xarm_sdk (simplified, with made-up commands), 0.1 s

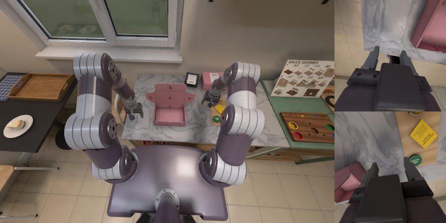R 514 -286 126, 11 -3 -99, -21 -98 0, 73. L 382 216 156, -1 0 -100, 1 -100 0, 60. Base. Camera 10 2 860, 50 1 -86, 3 -100 0
right.set_servo_cartesian([513.8, -285.7, 125.6, 179.8, -6.5, -12.0])
right.set_gripper_position(662)
left.set_servo_cartesian([381.7, 215.5, 156.5, 179.9, 0.4, 0.7])
left.set_gripper_position(547)
base.move(0.0, 0.0, 0.0)

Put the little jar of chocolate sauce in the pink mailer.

right.set_servo_cartesian([553.7, -334.6, 118.3, 179.6, -9.6, -15.5])
right.set_gripper_position(689)
left.set_servo_cartesian([381.7, 215.5, 156.1, 180.0, 0.5, 0.7])
base.move(-0.1, 0.0, 0.0)
